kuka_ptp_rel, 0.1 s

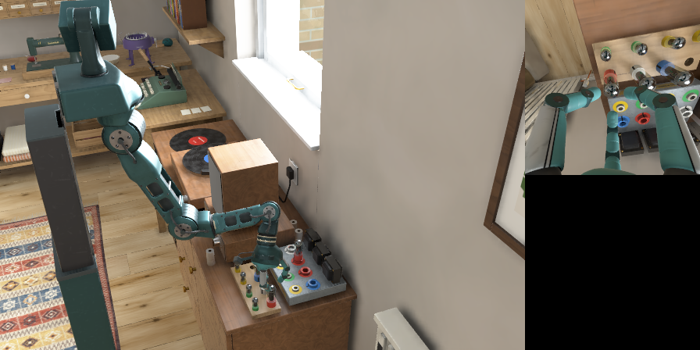R joints 19 17 85 -34 -110 -75, 451 -170 114, 12 4 -99, 66 74 11, 42, tips 0 -29 152, 25 14 153, -25 15 153. Torso joints 764. Base. Camera -38 -1359 1295, 31 79 -52, 92 -38 -2

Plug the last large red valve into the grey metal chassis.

PTP_REL {A1 -0.02, A2 -0.02, A3 -1.29, A4 0.24, A5 1.06, A6 0.79}
GRIP(41.3)
